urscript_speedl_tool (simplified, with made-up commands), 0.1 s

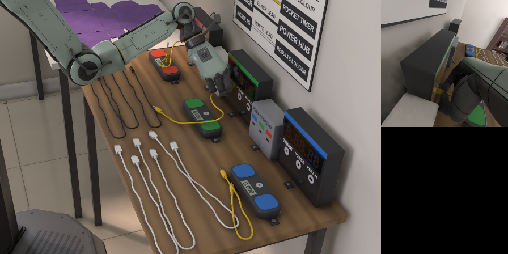R 141 863 1439, 36 92 13, 33 0 -95, 0, tips 21 41 129, 25 64 132, 8 54 75, -14 52 67. Base. Camera 1702, 2 57 82, 100 -4 0

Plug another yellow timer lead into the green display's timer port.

speedl(in_tool([0.021, -0.001, 0.017, 0.00, 0.00, 0.00]), a=5)
rq_move(255)
set_thumb([0.000, 0.000, 0.000])
set_index([0.000, 0.000, 0.000])
set_middle([0.000, 0.000, 0.000])
set_ring([0.000, 0.000, 0.000])
set_base([-0.002, 0.000, -0.01])
